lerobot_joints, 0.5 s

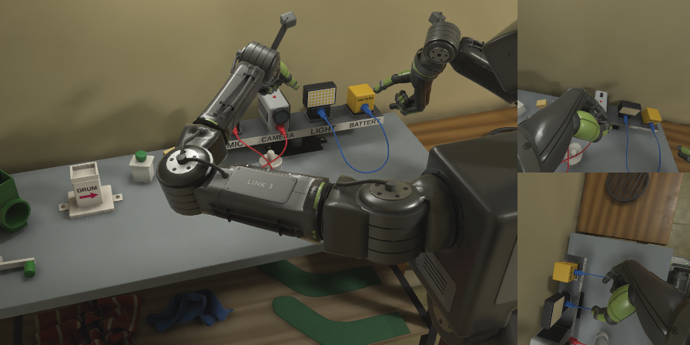R joints 70 22 -56 96 52 -101 173, 578 -54 196, 56 59 -58, -6 -67 -74, 32, tips 14 14 124, 15 80 125, 6 43 74, -10 40 66, -22 39 60. L joints 80 53 -69 98 70 -54 86, 606 173 254, 18 -71 -69, -93 -35 12, 0, tips 15 -36 124, 16 -58 125, 6 -43 75, -10 -40 66, -21 -39 60. Torso joints 392. Base. Camera -517 569 926, 76 -22 -61, -28 -96 0
{"right_j1.pos": 69.8, "right_j2.pos": 22.2, "right_j3.pos": -56.0, "right_j4.pos": 96.0, "right_j5.pos": 51.8, "right_j6.pos": -100.6, "right_j7.pos": 173.1, "right_grip.pos": 34, "right_thumb_x.pos": 14.5, "right_thumb_y.pos": 14.1, "right_thumb_z.pos": 123.9, "right_index_x.pos": 15.2, "right_index_y.pos": 79.6, "right_index_z.pos": 125.3, "right_middle_x.pos": 5.8, "right_middle_y.pos": 43.2, "right_middle_z.pos": 73.7, "right_ring_x.pos": -9.7, "right_ring_y.pos": 40.4, "right_ring_z.pos": 65.9, "right_little_x.pos": -21.6, "right_little_y.pos": 39.2, "right_little_z.pos": 59.7, "left_j1.pos": 80.5, "left_j2.pos": 53.1, "left_j3.pos": -69.1, "left_j4.pos": 97.5, "left_j5.pos": 70.2, "left_j6.pos": -54.3, "left_j7.pos": 85.8, "left_grip.pos": 0, "left_thumb_x.pos": 15.3, "left_thumb_y.pos": -35.8, "left_thumb_z.pos": 124.2, "left_index_x.pos": 15.8, "left_index_y.pos": -57.6, "left_index_z.pos": 125.4, "left_middle_x.pos": 6.3, "left_middle_y.pos": -43.4, "left_middle_z.pos": 74.7, "left_ring_x.pos": -9.7, "left_ring_y.pos": -40.0, "left_ring_z.pos": 65.9, "left_little_x.pos": -21.4, "left_little_y.pos": -39.0, "left_little_z.pos": 59.5, "t1.pos": 391.8, "forward.pos": 0.0, "left.pos": 0.0, "turn_left.pos": 0.0}

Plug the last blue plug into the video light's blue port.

{"right_j1.pos": 70.6, "right_j2.pos": 10.1, "right_j3.pos": -62.9, "right_j4.pos": 79.4, "right_j5.pos": 42.6, "right_j6.pos": -94.2, "right_j7.pos": 170.7, "right_grip.pos": 13, "right_thumb_x.pos": 15.3, "right_thumb_y.pos": 27.3, "right_thumb_z.pos": 124.0, "right_index_x.pos": 15.3, "right_index_y.pos": 64.2, "right_index_z.pos": 125.5, "right_middle_x.pos": 5.7, "right_middle_y.pos": 43.5, "right_middle_z.pos": 73.1, "right_ring_x.pos": -9.7, "right_ring_y.pos": 40.4, "right_ring_z.pos": 65.5, "right_little_x.pos": -21.2, "right_little_y.pos": 39.2, "right_little_z.pos": 59.0, "left_j1.pos": 79.4, "left_j2.pos": 37.8, "left_j3.pos": -71.0, "left_j4.pos": 82.4, "left_j5.pos": 64.2, "left_j6.pos": -51.3, "left_j7.pos": 85.8, "left_grip.pos": 0, "left_thumb_x.pos": 15.2, "left_thumb_y.pos": -35.1, "left_thumb_z.pos": 124.5, "left_index_x.pos": 15.7, "left_index_y.pos": -57.9, "left_index_z.pos": 125.3, "left_middle_x.pos": 6.2, "left_middle_y.pos": -43.3, "left_middle_z.pos": 74.7, "left_ring_x.pos": -9.7, "left_ring_y.pos": -40.0, "left_ring_z.pos": 65.7, "left_little_x.pos": -21.3, "left_little_y.pos": -39.0, "left_little_z.pos": 59.6, "t1.pos": 391.8, "forward.pos": 0.1, "left.pos": -0.1, "turn_left.pos": 0.0}
